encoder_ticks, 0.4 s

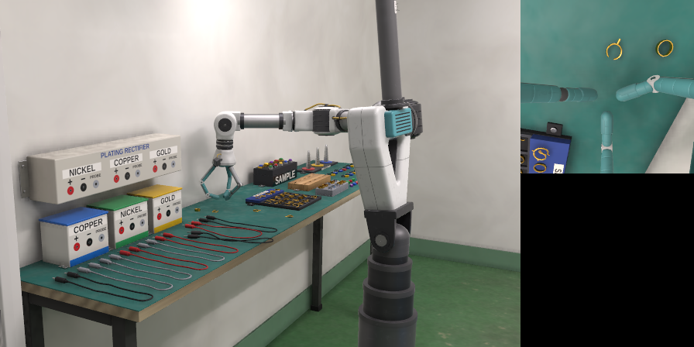R joints 90 30 -83 67 -98 88 -134, 687 -137 13, 5 1 -100, 98 -18 5, 26, tips 0 -19 168, 17 9 167, -17 9 167. Torso joints 263. Base. Camera -594 1526 542, 55 -81 -19, -83 -56 0
3067,2395,1098,2805,929,3047,526,26,0,-19,168,17,9,167,-17,9,167,263,0,0,2048

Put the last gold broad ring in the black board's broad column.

3077,2239,1102,2607,918,3022,471,26,0,-19,168,17,9,167,-17,9,167,263,0,0,2048
